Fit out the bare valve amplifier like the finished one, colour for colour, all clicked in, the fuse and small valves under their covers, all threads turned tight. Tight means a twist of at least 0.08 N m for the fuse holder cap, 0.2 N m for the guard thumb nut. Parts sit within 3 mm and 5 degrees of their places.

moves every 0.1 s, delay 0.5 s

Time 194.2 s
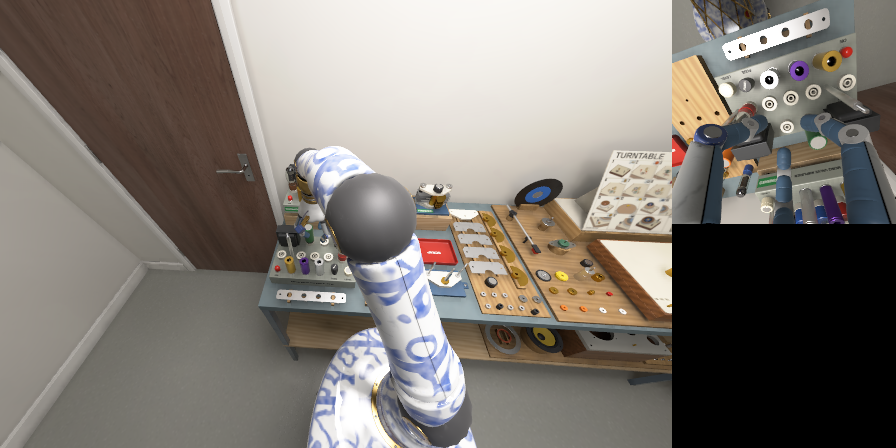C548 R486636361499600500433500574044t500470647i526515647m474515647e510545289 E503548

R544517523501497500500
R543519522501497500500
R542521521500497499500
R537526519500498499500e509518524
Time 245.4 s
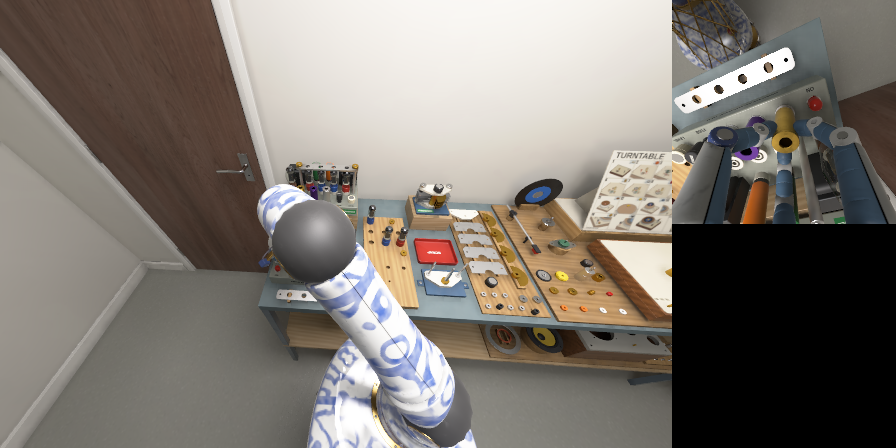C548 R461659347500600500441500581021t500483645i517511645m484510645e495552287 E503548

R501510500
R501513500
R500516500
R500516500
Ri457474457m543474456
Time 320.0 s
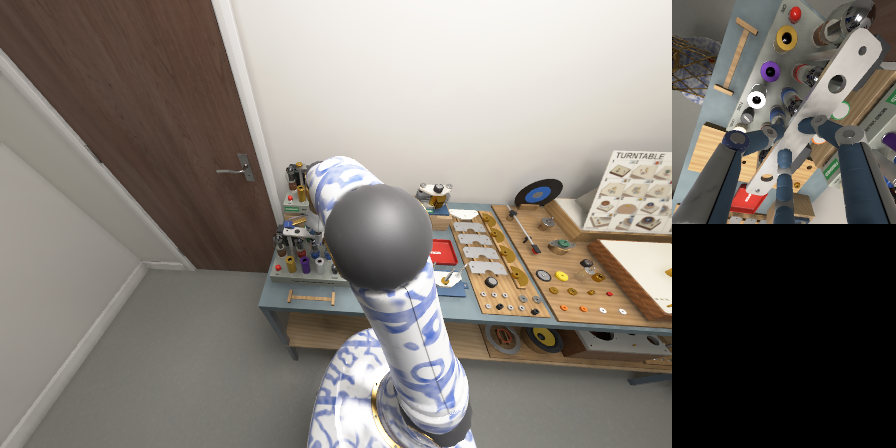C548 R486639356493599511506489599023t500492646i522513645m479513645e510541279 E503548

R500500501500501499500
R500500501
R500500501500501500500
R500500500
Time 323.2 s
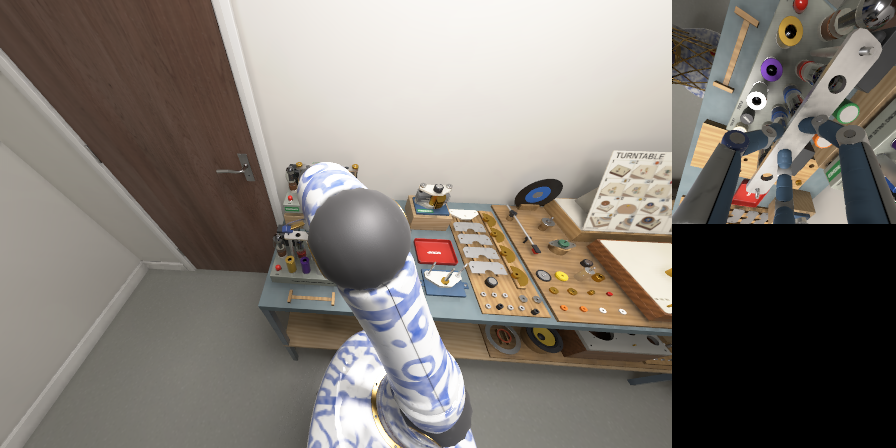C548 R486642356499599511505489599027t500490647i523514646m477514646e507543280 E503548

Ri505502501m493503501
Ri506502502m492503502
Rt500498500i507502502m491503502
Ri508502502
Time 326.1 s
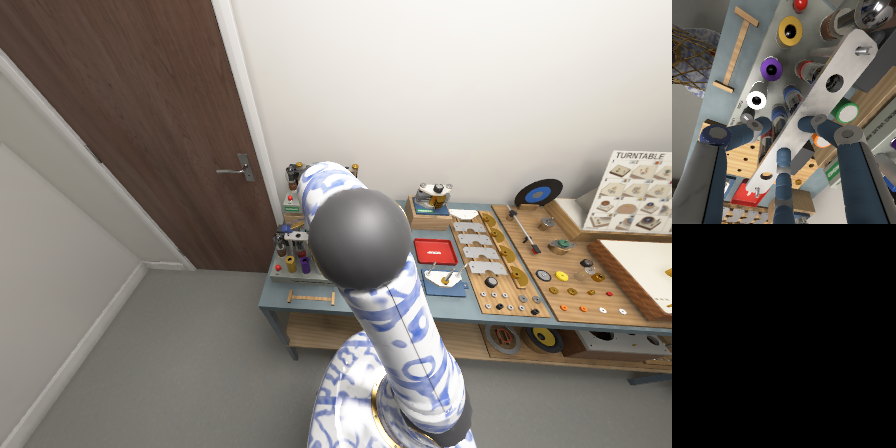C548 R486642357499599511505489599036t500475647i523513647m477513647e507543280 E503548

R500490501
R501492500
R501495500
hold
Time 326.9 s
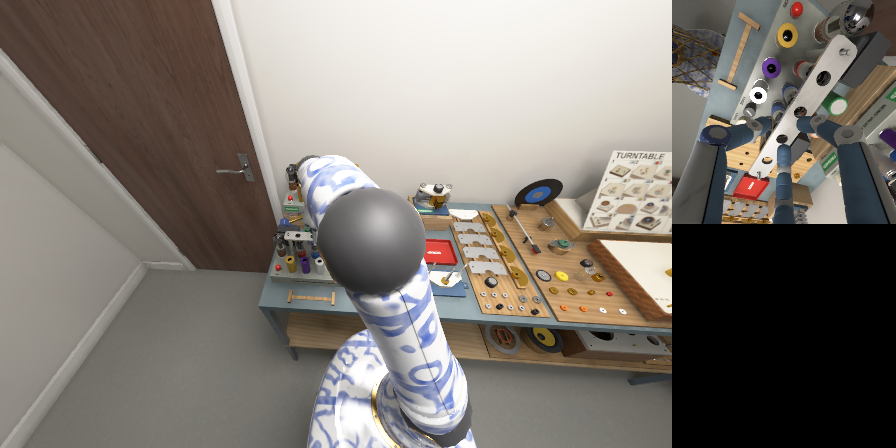C548 R486635356499599511505489599034t500475647i522512646m479512647e509541278 E503548

R531496506499482499500
R532496506499481499500e512497504
R533496506499481499500e511498504
R533497506499481499500
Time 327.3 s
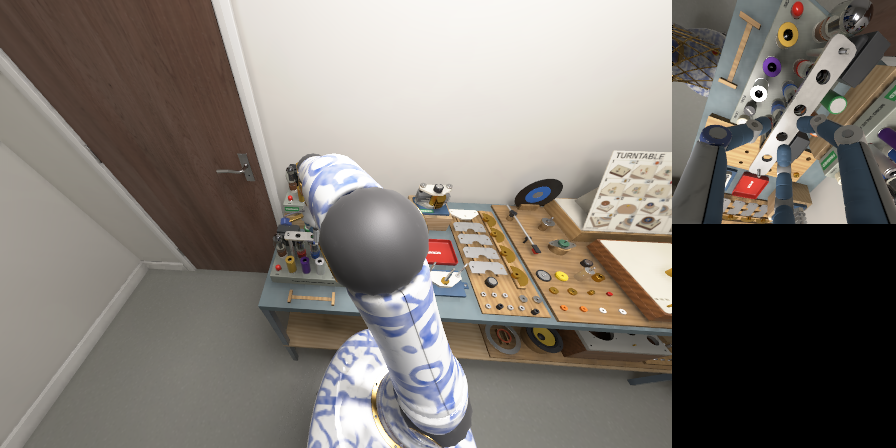C548 R488635357500599511503489599034t500475647i522512646m479512647e510541278 E503548

R533498506499481498500
R532500506499481498500
R531502506499481499500
R531504506499480499500
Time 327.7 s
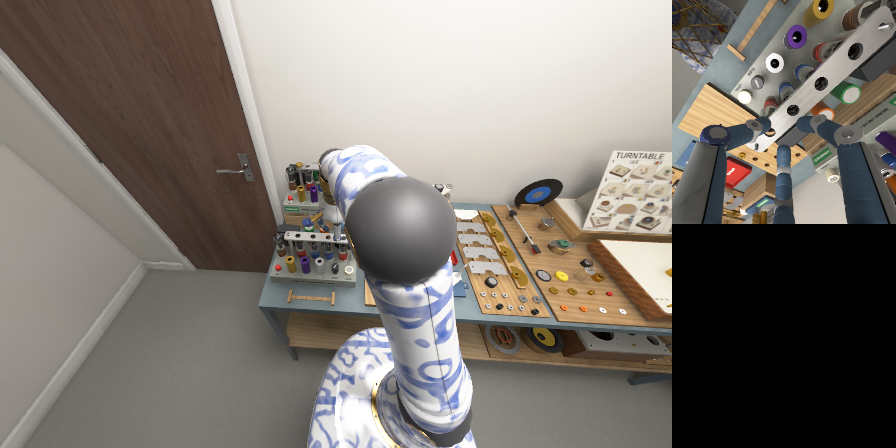C548 R499633359498600509478491597035t500475647i522512646m478512647e515539280 E503548

R532505506499480498500
R533507506499481498500
R534510506499481498500
R535512506499481498500
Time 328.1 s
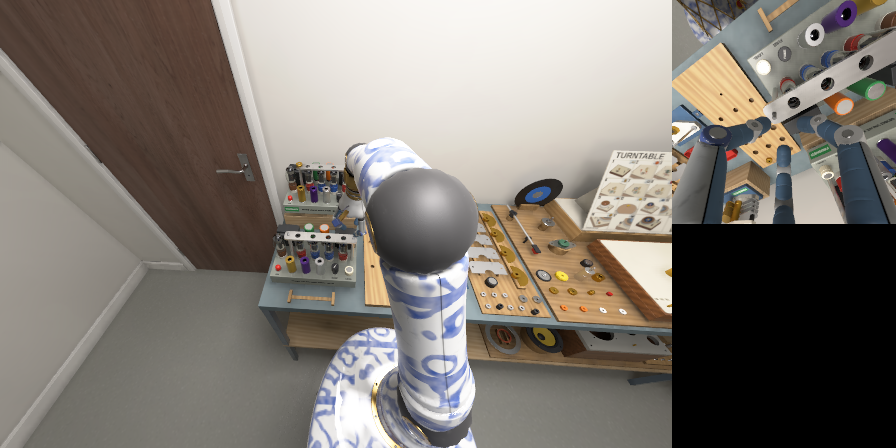C548 R515632363497600507449492585035t500475647i522512646m478512647e522539284 E503548

R535514507499480499500
R534516507499480499500
R533519506499481498500e507510519
R533520506499481498500e507510520
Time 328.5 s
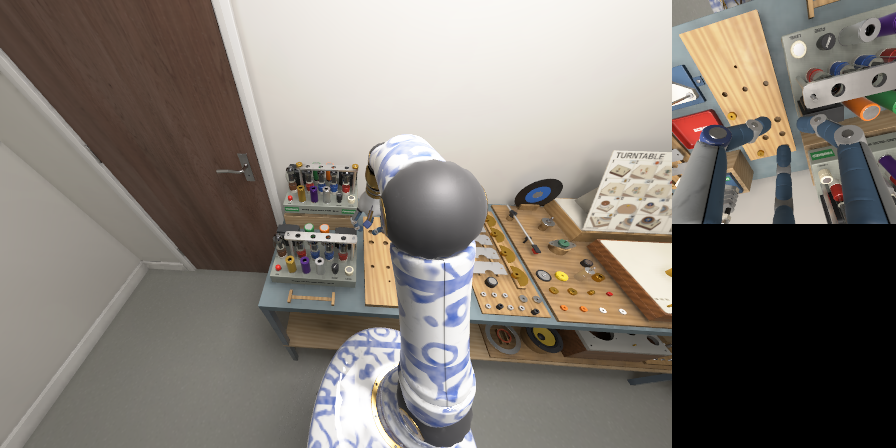C548 R527635365497600505429494570035t500475647i522512646m478512647e524539288 E503548

R532520506499481499500e510511520
R531522506499481499500
R529524505500481498500
R525526505500483498500
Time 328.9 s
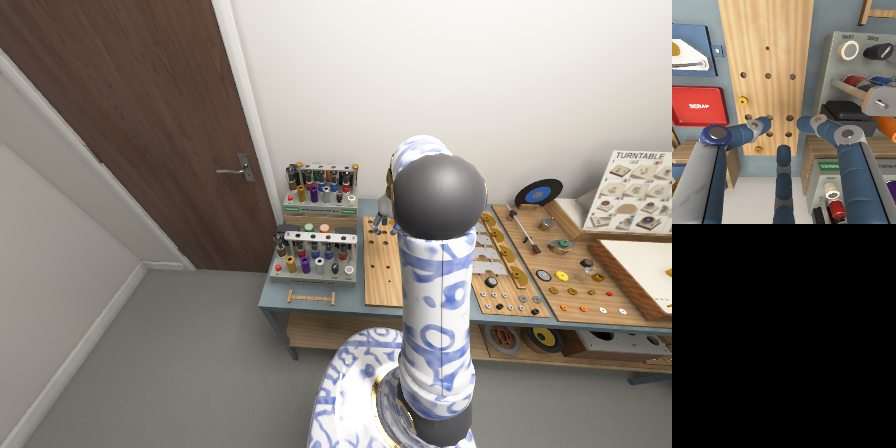C548 R543642369498600502410497544035t500475647i522512646m478512647e529543297 E503548

R520530503500487499500
R514537502500492500500
R509542501500497500500
R504537501
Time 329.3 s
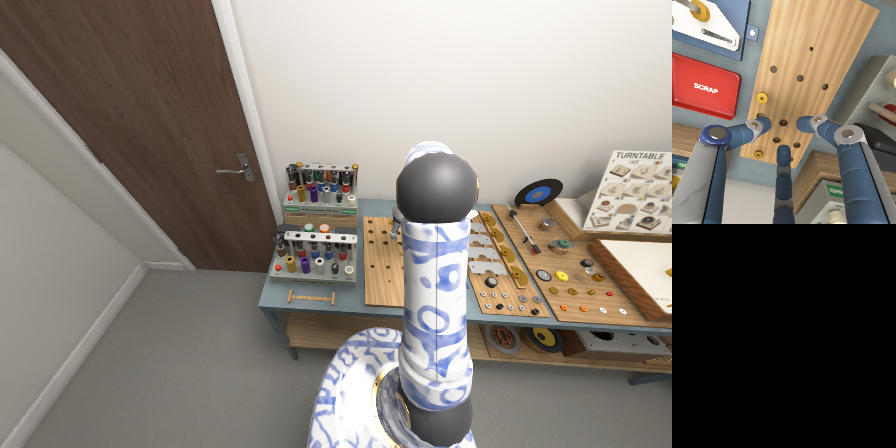C548 R555650371498600500402498521035t500475647i522512646m478512647e532547304 E503548

R501528500
R500515500
R500506500
R500501500
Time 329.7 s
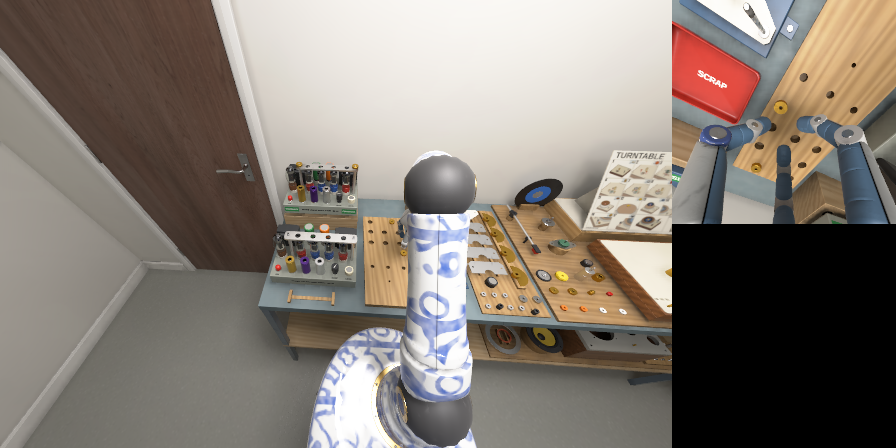C548 R563663373500600500400500501035t500475647i522512646m478512647e538553312 E503548

hold
hold
R499508500
R499516500
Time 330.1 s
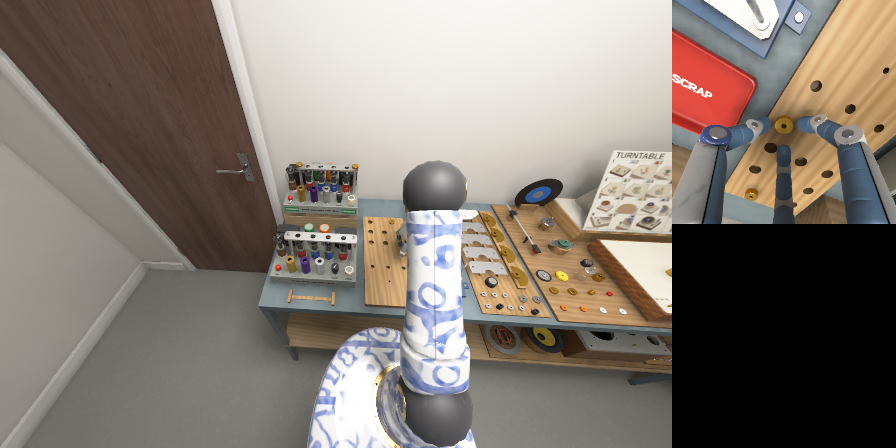C548 R564675373500600500400500501035t500475647i522512646m478512647e539559318 E503548

R500513500
hold
hold
hold
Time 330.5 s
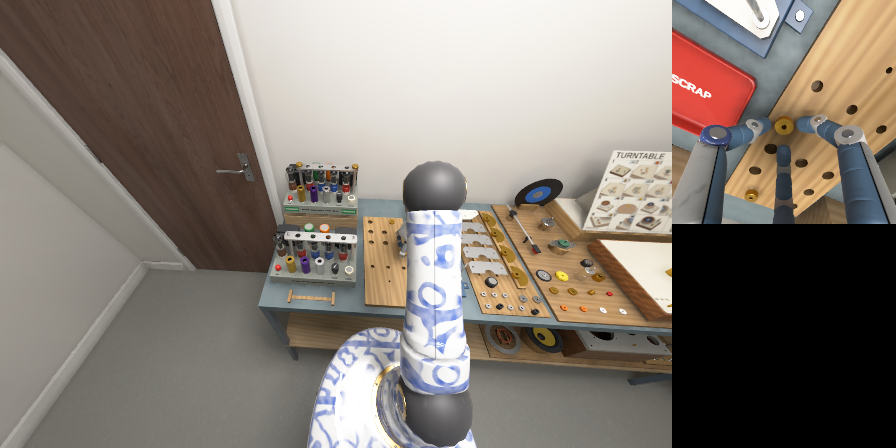C548 R564676373500600500400500501035t500475647i522512646m478512647e539559318 E503548

Rt500503500i498499500m502499500
Rt500505500i496498500m504498500
Rt500505500
Rt500505500i496498500m504498500
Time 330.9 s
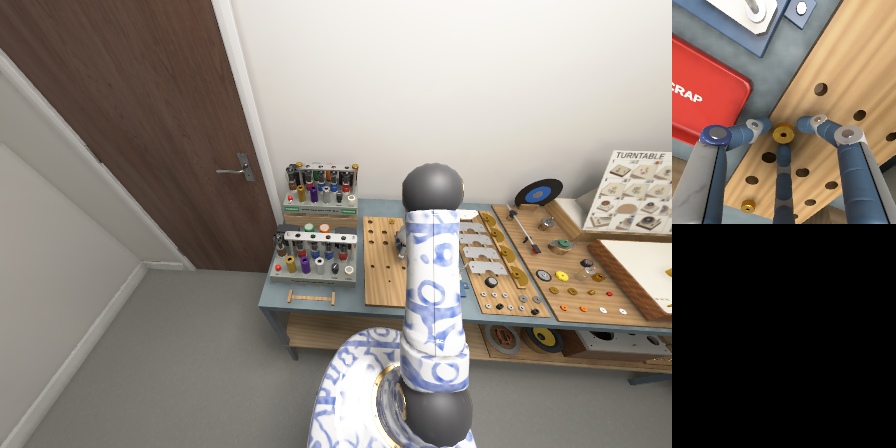C548 R564680373500600500400500501035t500475647i522512646m478512646e540561320 E503548

Rt500501500i496498500m504498500
R499500500i496498500m504498500
Rt500499499i496498500m504498500
Rt500504499i498499499m502499499
Rt500508497i494497496m506497496
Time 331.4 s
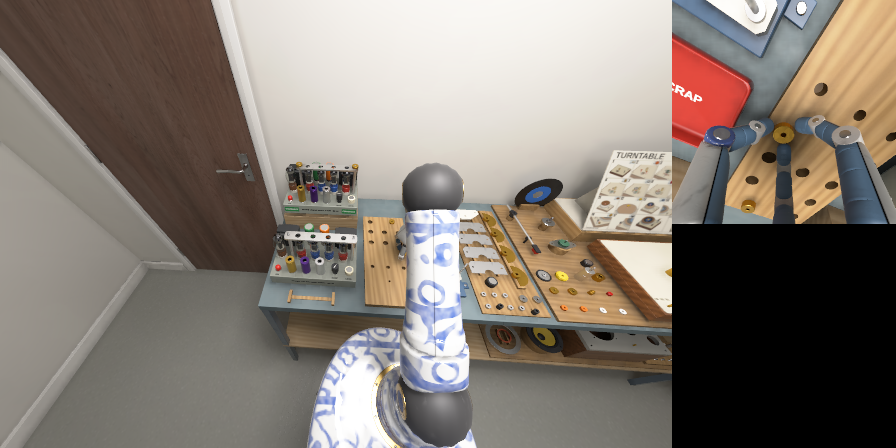C548 R564680373500600500400500501027t500479647i519511646m481511646e540561320 E503548

Rt500509497i493496496m508496496
Rt500508497i491495495m509495495
Rt500508497i490495496m509494496
Rt500509497i489494495m510493495
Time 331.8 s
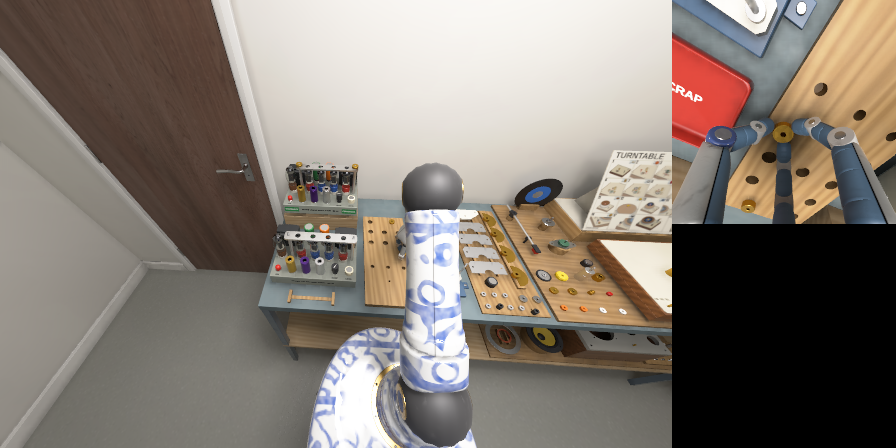C548 R564680373500600500400500501023t500478647i516509647m484509647e540561320 E503548

Rt500509496i488494494m511493494
hold
R500498500
R500486500e494494495
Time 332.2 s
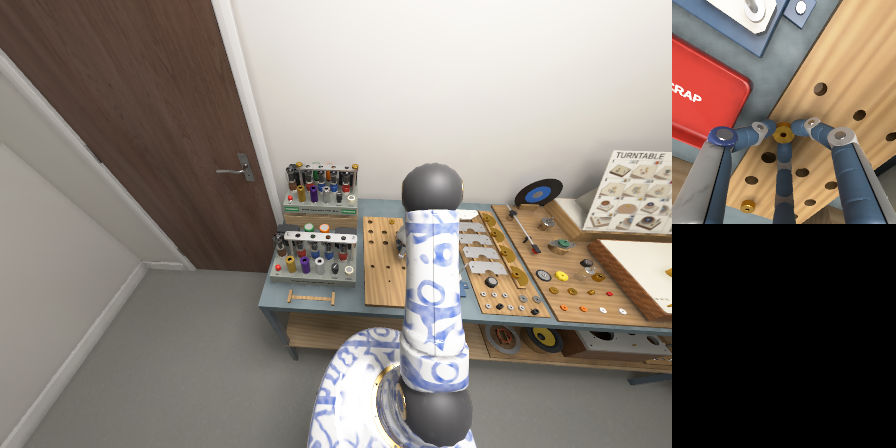C548 R564680373500600500400500501020t500481646i516509646m485509646e540561320 E503548

R496472500500499500500
R482465502500494500500
R468465505500489500500
R459467507500485500500
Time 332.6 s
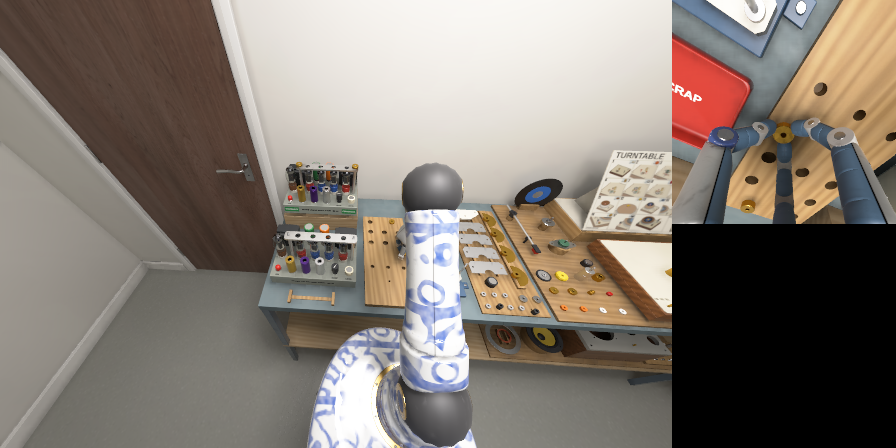C548 R564680373500600500400500501019t500482646i515509646m485509646e540561320 E503548

R455469507500484500500
R454470506499484500500
R454470507499484500500
R454470507500484500500
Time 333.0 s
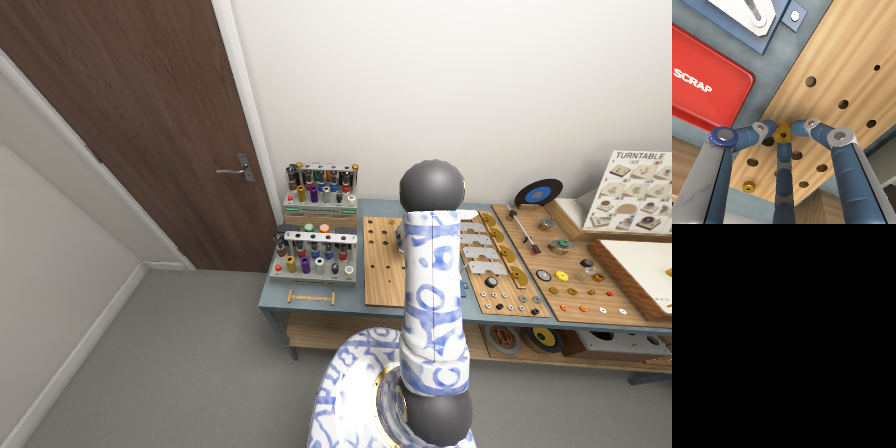C548 R561671373500600500400500497019t500482646i515509646m485509646e537556315 E503548

R454471506500484500500e485495490
R453472503500484500500e485497491
R451475501500483501500e487498492
R451478498500483501500
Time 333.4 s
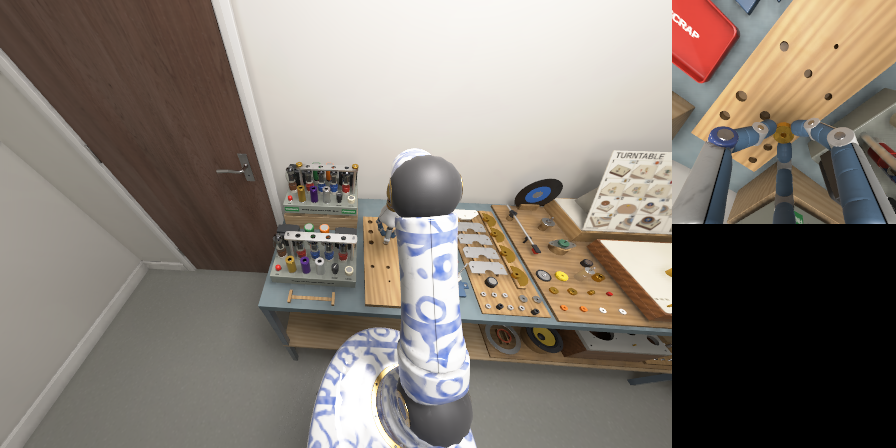C548 R543657376500600500403500475019t500482646i515509646m485509646e530551308 E503548

R451480496500482500500
R451483494500482500500
R450486491499482500500
R450490488499481501500t500510496i488495495m511494495
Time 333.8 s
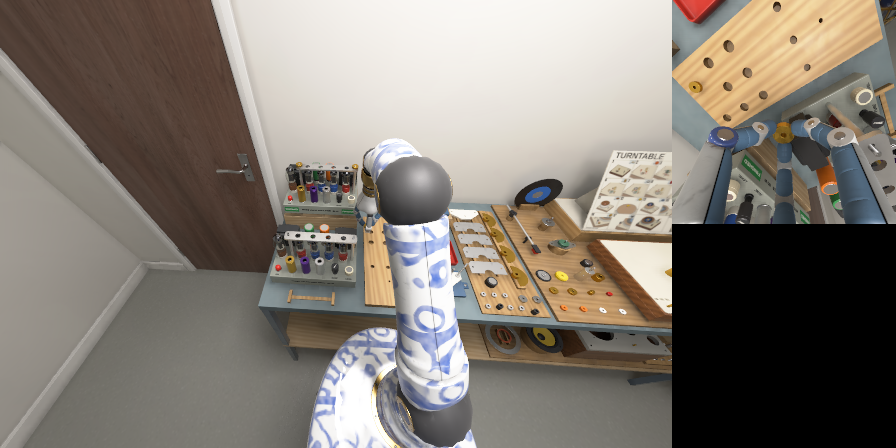C548 R521643377501600500413501451019t500482646i515509646m485509646e523548302 E503548

R450492486500481501500
R450493485500481501500
R450494484500482500500
R450494484500482500500e481505496
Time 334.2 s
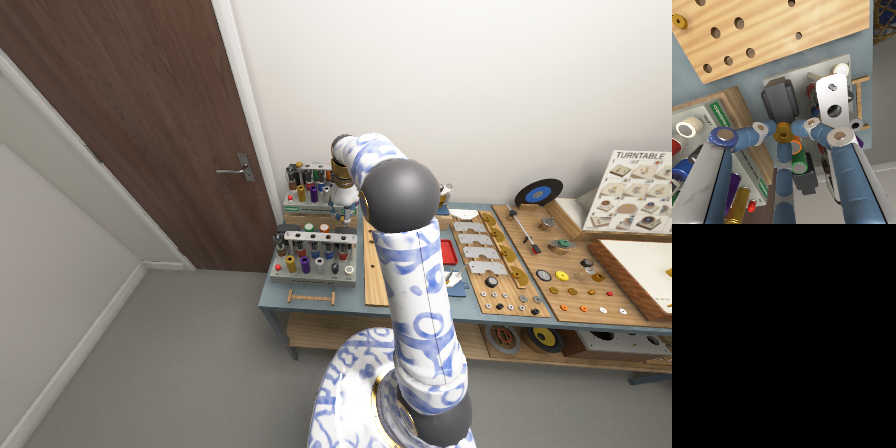C548 R503636376501600501427501432019t500482646i515509646m485509646e520547300 E503548

R452495484500483501500
R465501488500487501500
R480506494500492500500
R491505497500496500500
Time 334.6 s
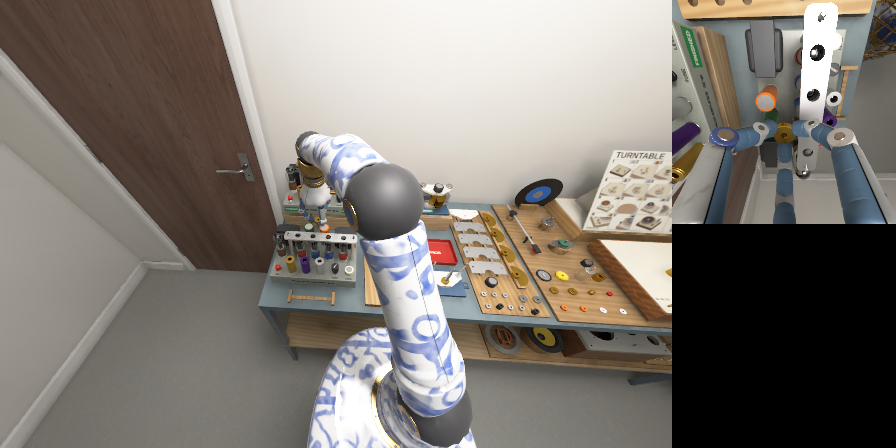C548 R481632369500600500448500414019t500482646i515510646m485510646e514548298 E503548

R496502499
R499500499
hold
Rt500508496i488493494m512494494
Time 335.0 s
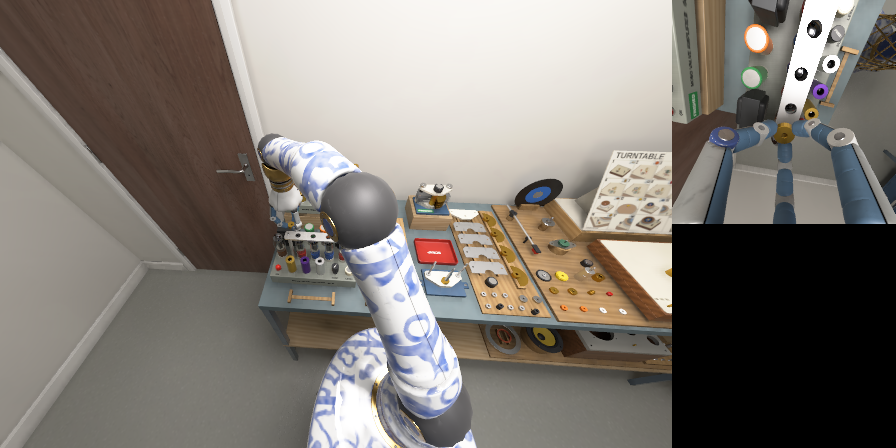C548 R462631362500600500471500404019t500483646i515510646m485510646e507551297 E503548

hold
hold
R500508500
R500515500
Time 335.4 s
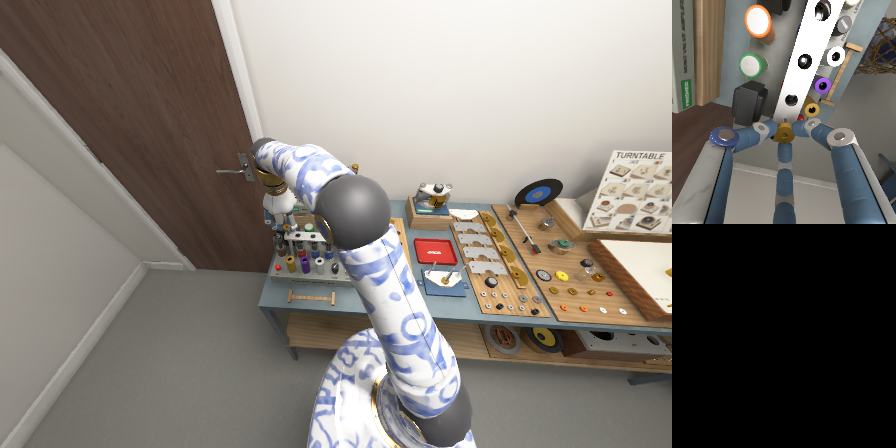C548 R460632362500600500473500404019t500483646i515510646m485510646e506551297 E503548

R500513501
R500506501
R499502499
R498501499
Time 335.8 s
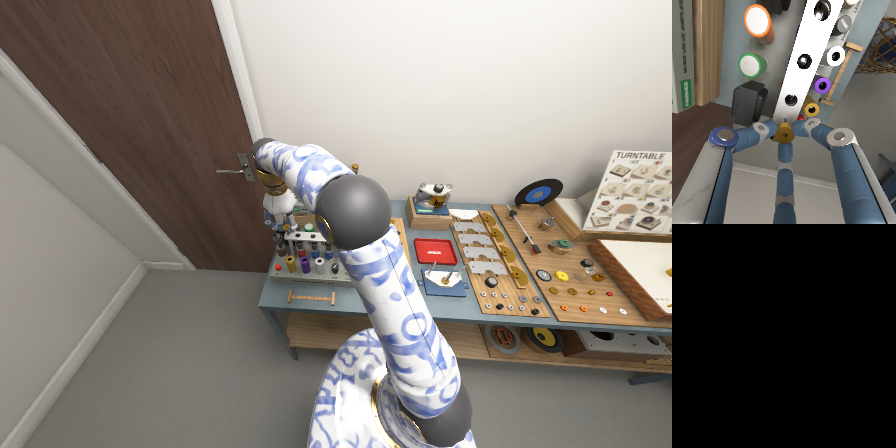C548 R460633362500600500473500404019t500483646i515510646m486510646e506551298 E503548

Ri487494494
R498500499
R499501500i488495494
R501502500
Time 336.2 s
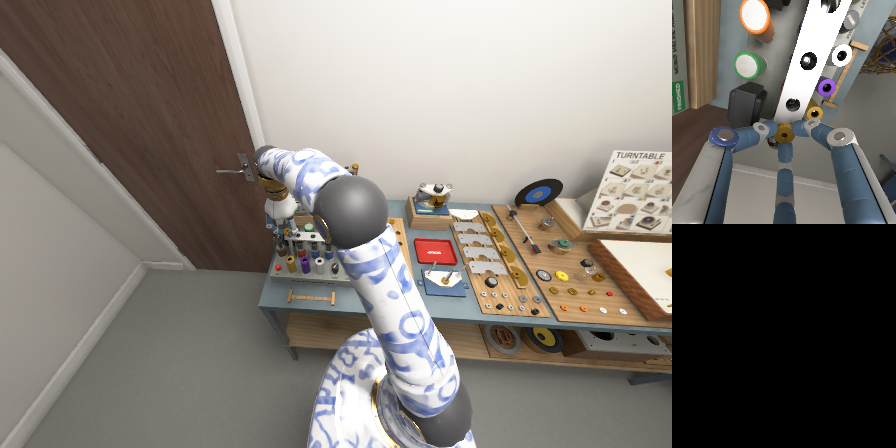C548 R460637362500600500473500404019t500483646i515510646m486510646e505552298 E503548

hold
Ri487495493
hold
R500500500
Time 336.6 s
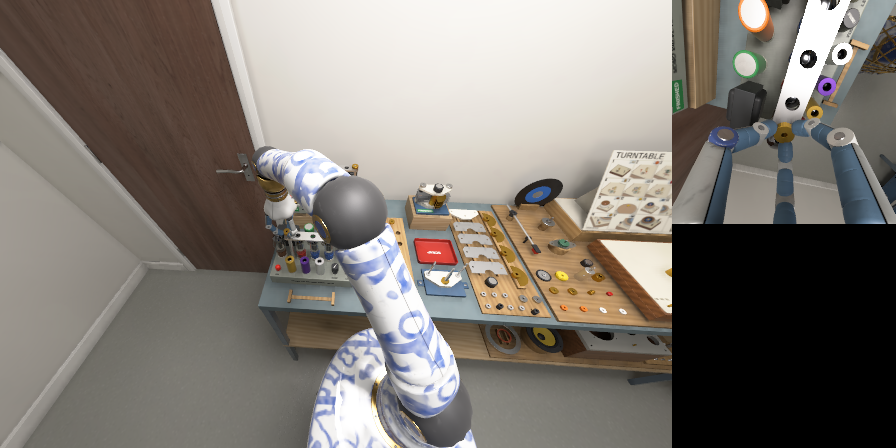C548 R459637362500600500473500404019t500482646i515510646m486510646e505552298 E503548

hold
R500503500
R500505500
hold
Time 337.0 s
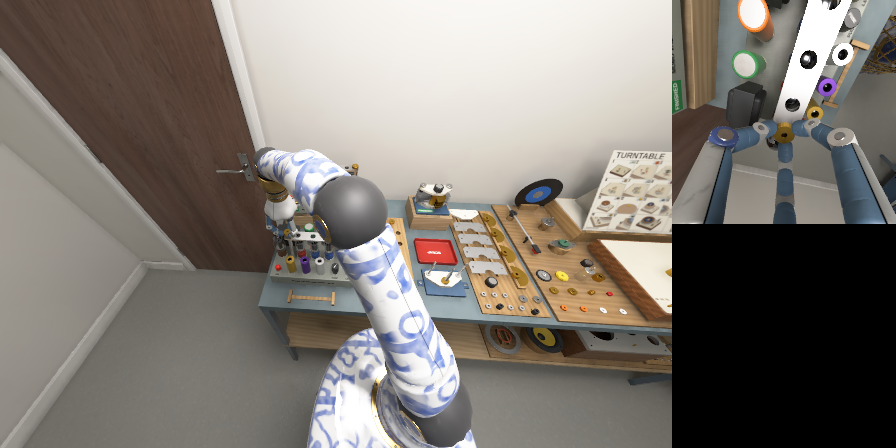C548 R460638362500600500473500404019t500482646i515510646m486510646e505552298 E503548

Ri488496495m510495495
hold
hold
R501502500i488495494m511494494
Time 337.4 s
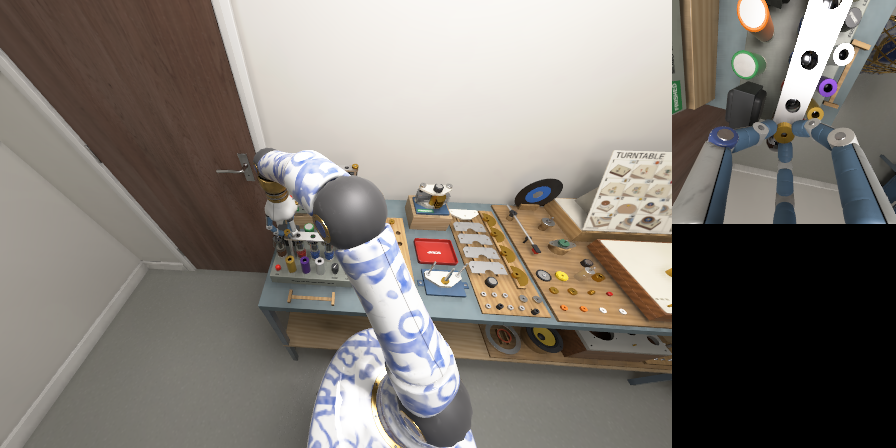C548 R460639362500600500473500404019t500482646i515510646m486510646e505553299 E503548

R501502500499504500500
R501502500500523500500
R501502500500544500500
R501501500500555500500i488496495m510494495e489501493
R501501500500558500500
R501501500500558500500
R500501500500558500500
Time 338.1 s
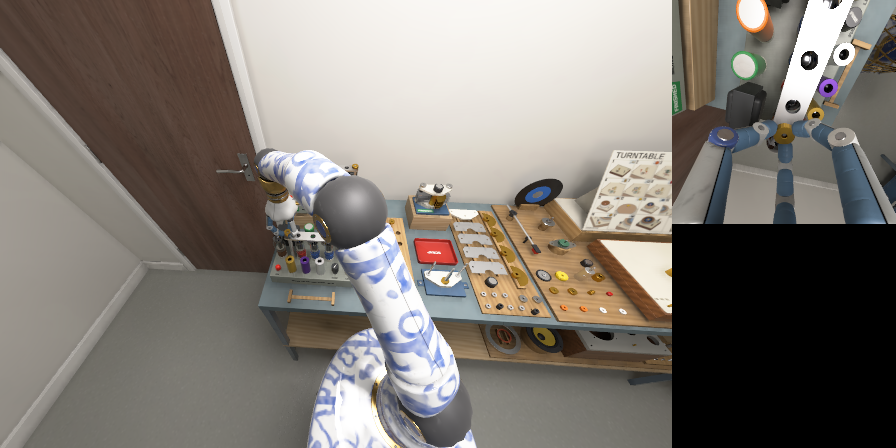C548 R460639362500600500471500404019t500483646i515510645m486510646e505553299 E503548

R500501500500558500500i488495495m511493495
R500501500500558500500e487504492
R500501500500558500500
R500501500500558500500
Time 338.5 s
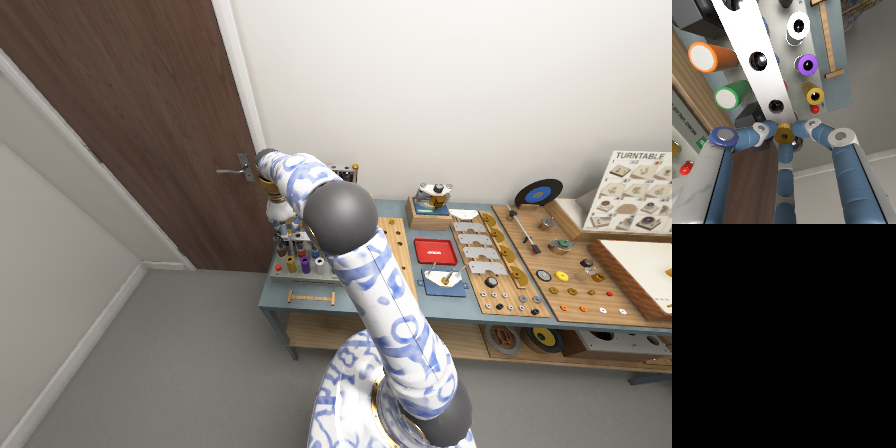C548 R460639362500600500410500455019t500483645i515510645m486511646e501553296 E503548

R500501500500558500500
R500501500500559500500
R500501501501559500500e487506493
R500501501501558500500
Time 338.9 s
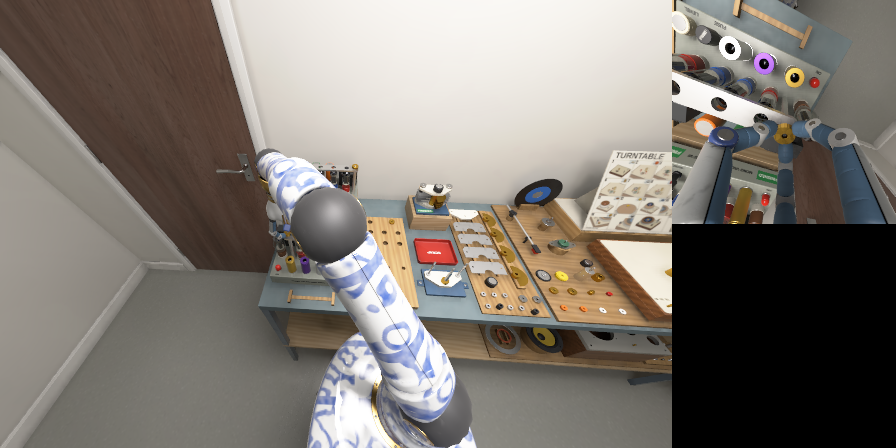C548 R460639362500600500404500527019t500483645i515511646m486511646e497554294 E503548

R500501500500558500500
R501501500500558501500
R500501500501558500500e486508493
R500501500500558500500
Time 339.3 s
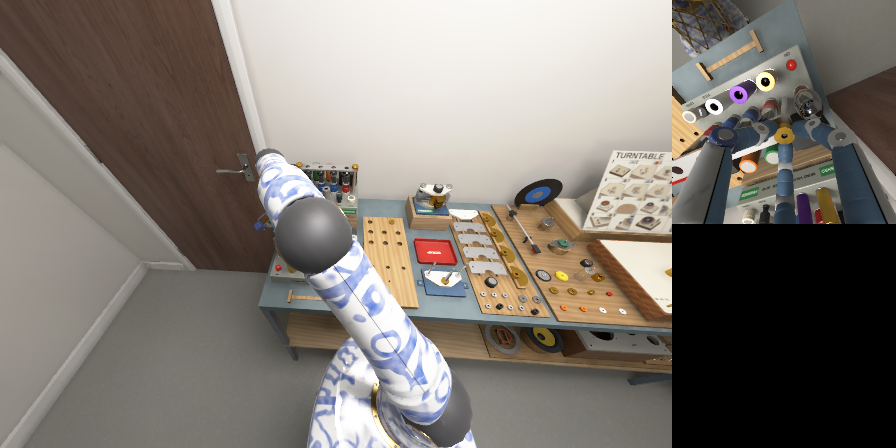C548 R460639362500600500456500590019t500483645i515510646m486511646e493556291 E503548

R500501501500558500500
R501501501500558500500i487496494e487510494
R501501500501558500500
R500501500501554500500
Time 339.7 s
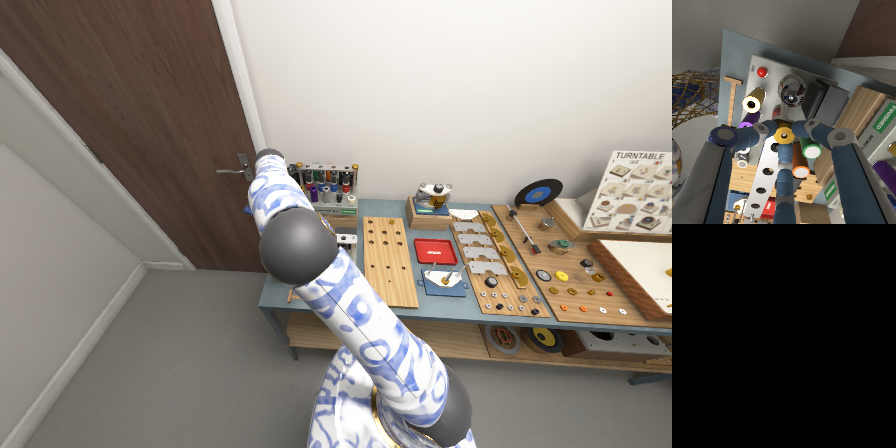C548 R460639362500600500537500593019t500483646i515510646m486510646e489558288 E503548

R500500500500535500500
R501501500500514500500
hold
hold
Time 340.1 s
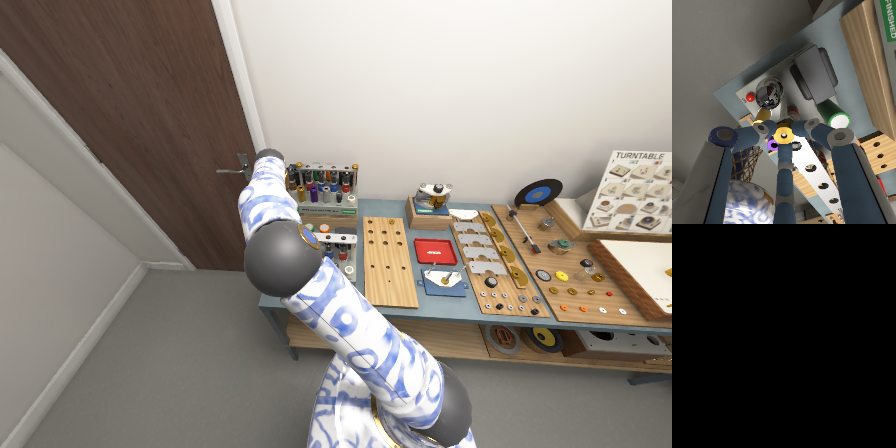C548 R460639362500600500597500525019t500482646i515510646m486510646e482563285 E503548

Rt500506498i490497496m509496496
Rt500502499i497499499m503498499
Rt500499500i501500500m499500500
Rt500499500i501501500m499501500
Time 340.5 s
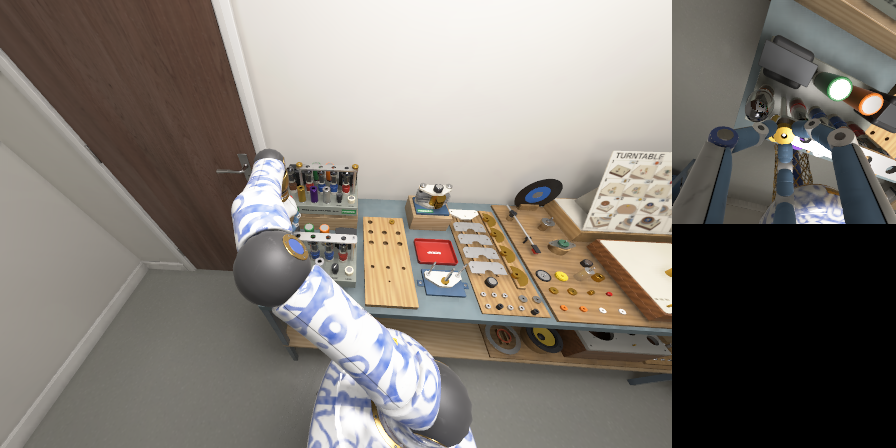C548 R460639362500600500599500484019t500482646i514510646m486510646e481564284 E503548

Rt500498500i501501500m498501500
Rt500498500i502502500m498502500
Rt500498500
hold
Rt500499500i502500500m498501500
Rt500499500i502500500m497500500
R500499500t500498500i502500500
